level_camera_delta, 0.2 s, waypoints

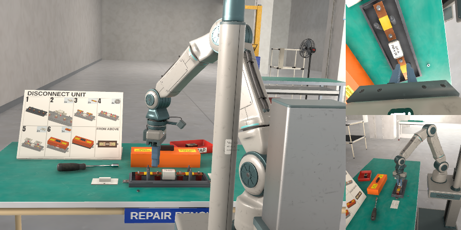R -45 413 1296, -1 100 0, -18 0 -98, 16. Base. Camera 1339, 1 18 98, 100 -4 0

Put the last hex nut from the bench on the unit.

R482490467499470499500 B500500500
